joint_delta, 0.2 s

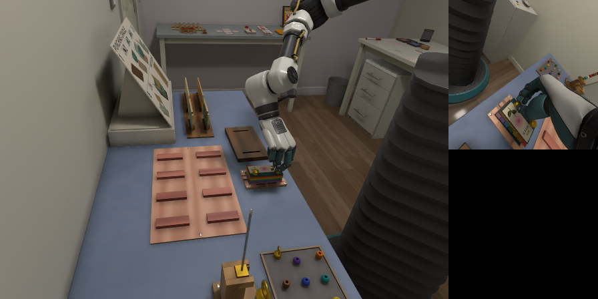R joints -31 65 107 95 -47 -70, 266 -385 828, 1 0 -100, 43 90 0, 4, tips 15 37 125, 23 56 126, 6 57 125, -10 40 66, -22 39 60. Torso joints 435. Base. Camera 892 -176 1310, -70 -44 -57, -56 82 5

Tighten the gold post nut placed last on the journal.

R626412440467245318501t501500500i500500500m500500499r500500500l500500500 B500500500
